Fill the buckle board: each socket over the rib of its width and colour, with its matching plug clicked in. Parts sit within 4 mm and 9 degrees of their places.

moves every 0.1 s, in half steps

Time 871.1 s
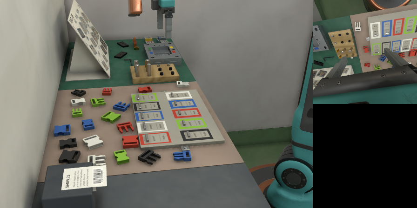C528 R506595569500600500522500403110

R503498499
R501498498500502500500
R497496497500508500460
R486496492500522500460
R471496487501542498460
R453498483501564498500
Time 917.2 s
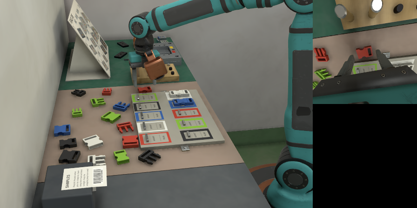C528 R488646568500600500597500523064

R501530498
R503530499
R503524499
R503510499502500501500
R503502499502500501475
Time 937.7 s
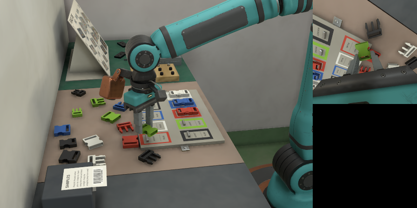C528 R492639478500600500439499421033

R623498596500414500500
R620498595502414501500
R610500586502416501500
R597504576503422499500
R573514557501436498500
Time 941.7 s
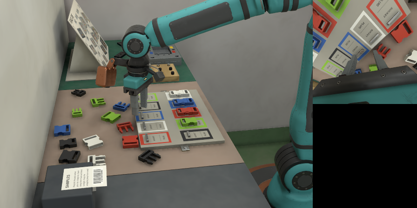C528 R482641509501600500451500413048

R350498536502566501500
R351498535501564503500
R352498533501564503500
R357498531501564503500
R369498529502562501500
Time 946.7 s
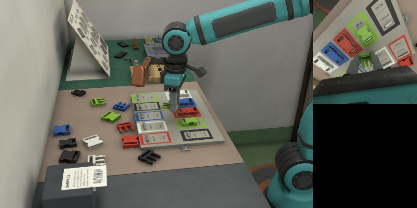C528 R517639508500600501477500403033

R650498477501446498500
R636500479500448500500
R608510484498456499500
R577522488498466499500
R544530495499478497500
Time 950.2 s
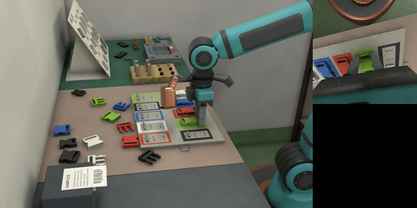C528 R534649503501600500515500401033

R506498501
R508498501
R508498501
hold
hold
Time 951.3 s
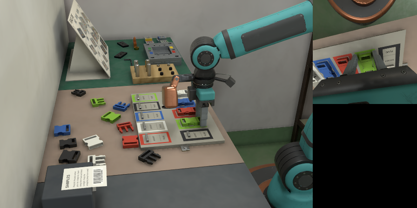C528 R535649503500600500515500401044

R498466499500504500500
R496456500500510500500
R482460496499526497505
R461474489500546496500
R436490482499566493500
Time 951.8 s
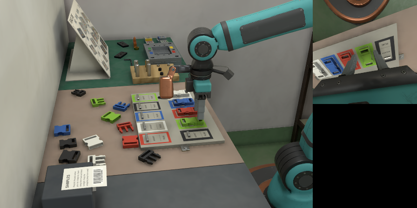C528 R532641502502600500501500400049

R413498479499582493500
R398498474497590492500
R390498473495594491500
R388498472493594490500
R386498471492594492500
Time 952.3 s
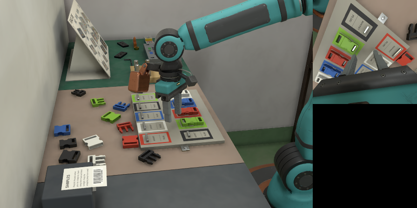C528 R510641496507600494438500421049

R386498471492594494500
R386498471491594496500
R387498469490594498500
R387498469490594498500
R387498469489594500500
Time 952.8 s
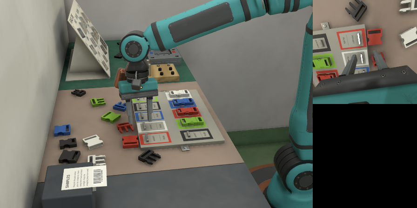C528 R484641489503599484402500482049

R386498471488594501500
R386498471489594504500
R386496471489594504500
R387496469490594507500
R387498469490596507500
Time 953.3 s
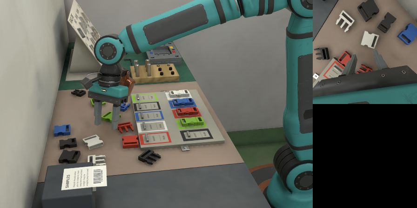C528 R458641483487597479415500552049

R392498472491594509500
R400498473493592510500
R421500480496578509500
R446502485497562507500
R468510492498540505500
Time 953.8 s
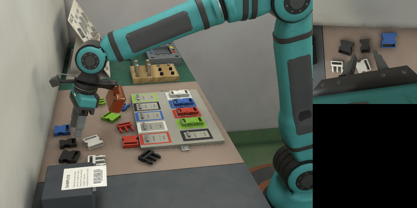C528 R437642477471595489464500593049

R486514496498522504500
R496514498
hold
R500502500
hold
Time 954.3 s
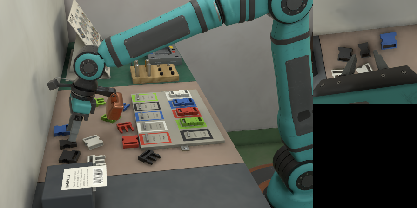C528 R435644477468594491473500596049

hold
R504502500
R506508501
R508522501
R508532501
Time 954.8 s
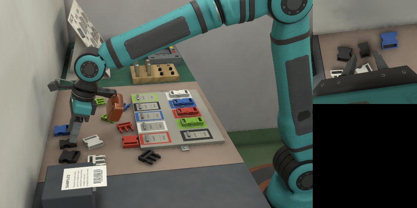C528 R436646477468594491473500596049

R506532501
R504524500
hold
R503504499500500500475
hold
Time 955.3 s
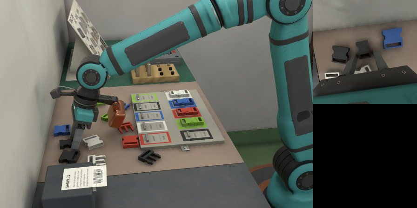C528 R436651477468594491473500596048

hold
hold
R502496501
R502486501
R503472499
R506446501500494500500
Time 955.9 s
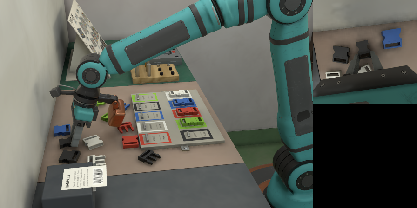C528 R436650477468594491473500596033

R513430499500486500500
R528436501500464500500
R547458503500444500500
R567482506500424500500
R584492507500414500500
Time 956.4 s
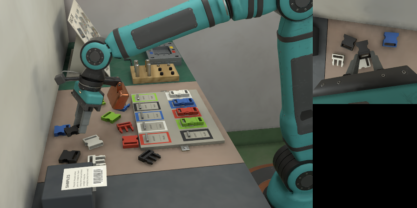C528 R443639478473595483445500584033

R596496505500408500500
R601498505500406500500
R602498506500404500500
R602498506501404498500
R602496506501404498500
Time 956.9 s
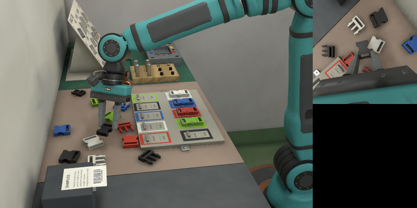C528 R465639479491595469404499527033

R602498506501406498500
R602498506500406500500
R604498507500406500500
R602498506500404500500
R602496506501404498500
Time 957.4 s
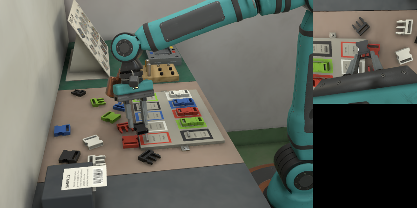C528 R488639481514595471410499456033

R602498506501404498500
R602498508501406498500
R603498509500406500500
R600496507500406500500
R593498506500408500500
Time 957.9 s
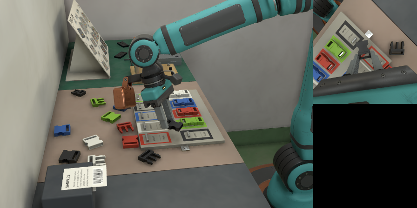C528 R510639483530595488463500407033

R581500505501414498500
R561512505501430498500
R540522503500450500500
R522526501500472500500
R511524500500486500500
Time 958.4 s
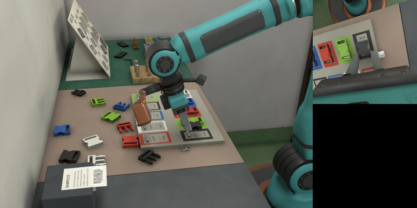C528 R523642484532595504513500401033

R504514500
hold
hold
hold
R500502500498502499500
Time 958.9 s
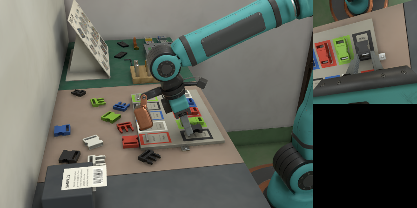C528 R523644484532595505515500401033

R500506500
R502514501
R502520501
R503516499
R502510501
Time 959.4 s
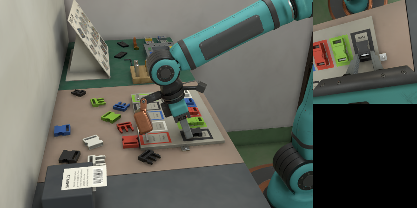C528 R523648484533594504514500401033

R502502501
hold
hold
R500498500500500500511
hold
hold
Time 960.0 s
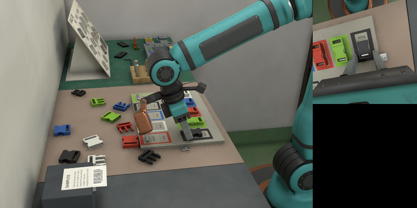C528 R523648484533594504514499401044

hold
R503496499
R503484499
R502472501499502502500
R496462505499504502500
R484460511500508504517
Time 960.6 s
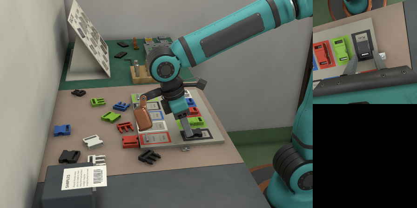C528 R523645484532595503513499401044

R459472523500516509500
R431486537499524513500
R399496554500532515500
R376500567501538518500
R362500574503540519500
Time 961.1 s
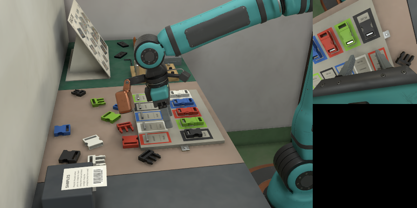C528 R506641492524597498494499400061

R356498578504540519500
R354498577504540519500
R354498577506540520500
R362500574509540519500
R374500567509538519500
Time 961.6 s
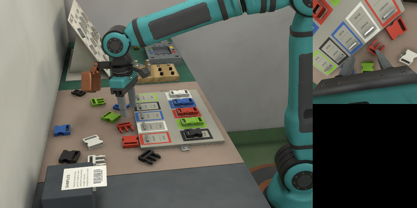C528 R473641509509600496464499407061

R400502552508532517500
R429506536507526514500
R460514522505516509500
R481520509
R495516502502502501500
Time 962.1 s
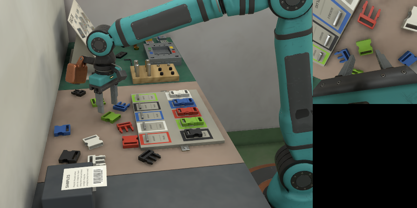C528 R458644517500600499447499415061

R501508498
hold
hold
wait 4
R503496497
hold
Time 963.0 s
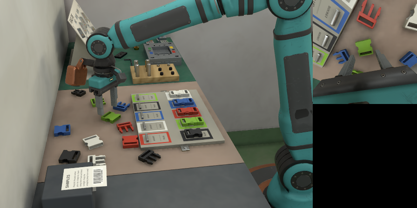C528 R458645517500600500447500415061

hold
R501498498
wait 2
R503502499
R502508496
R502520496
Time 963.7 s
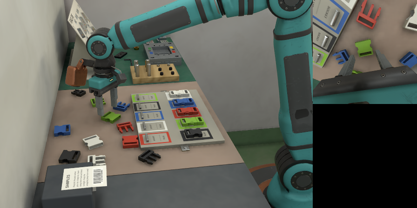C528 R458646517500600500447500415061

R500530496
R502530496
R501524498
R503512499
R503504499502500501475
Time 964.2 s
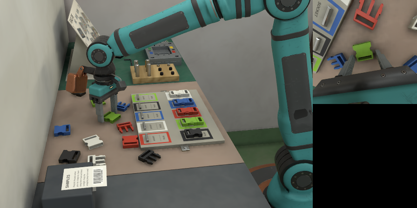C528 R458652516500600500447500415061

hold
hold
hold
R503494499
R503486499
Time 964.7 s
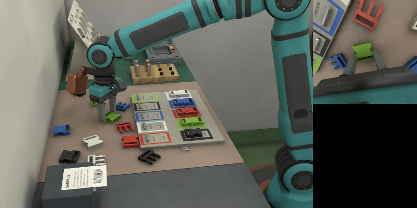C528 R458652516500600500447500415046

R503470499
R506446505499496502500
R513428515500488500500
R532434536500474500500
R551454558500460500500
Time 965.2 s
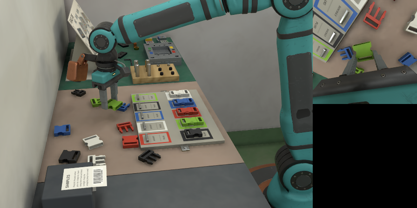C528 R461641520500600500456500410046

R574480585500446500500
R585492604500438500500
R590498608500436500500
R584504601501438498500
R567514576503450499500
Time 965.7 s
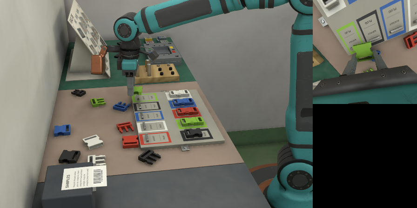C528 R478640542500600499501499400046

R544526553503464499500
R524530526502480501500
R510526511500490500500
hold
R503504499
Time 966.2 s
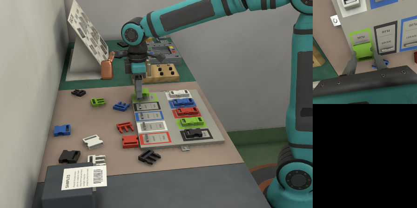C528 R482645547500600500514500401046

hold
hold
R503500499
R503504499
R503514499
R503518499501502498500
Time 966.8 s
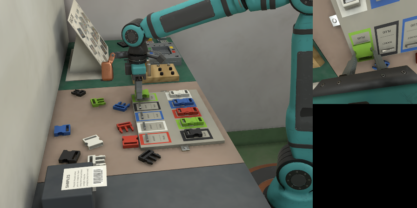C528 R482647548500600500514500401046

R503516499
R503508499
hold
hold
hold
R501498498502500501510
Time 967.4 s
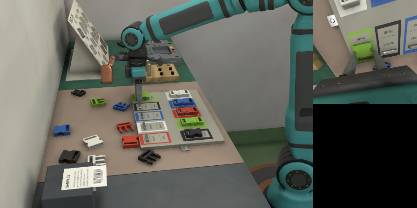C528 R483649548501600500513500401046

hold
hold
hold
R503490499
R503478499
R499464497500498500500
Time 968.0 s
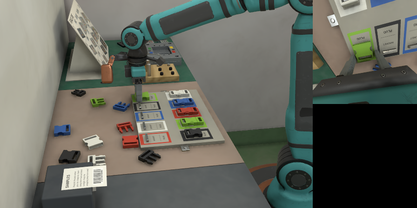C528 R482648548500600501513501401056

R491454496
R469458495500494500505
R441472491500490500500
R405488488499486502500
R372498483499484502500
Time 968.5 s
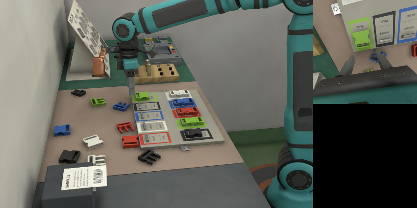C528 R473641546500600501518501402061

R360498479500482500500
R360498479500482500500
R384500481499484502500
R416508487499488502500
R451514491499492502500
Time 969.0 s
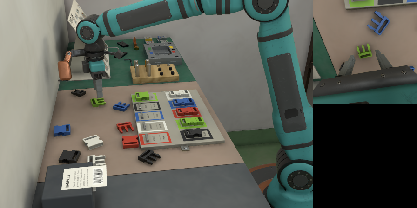C528 R445642542500600500531500405061

R477518497
R494516499
hold
hold
hold
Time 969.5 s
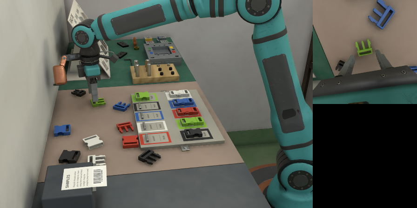C528 R442645542500600500532500405061

hold
R501502498
R501508498
R502520496500498500500
R503530497
R503530499
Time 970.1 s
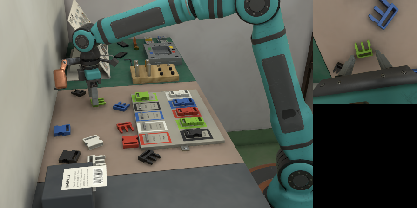C528 R442650542500600500533500406061

R503524499
hold
R501502498502500501470
hold
hold
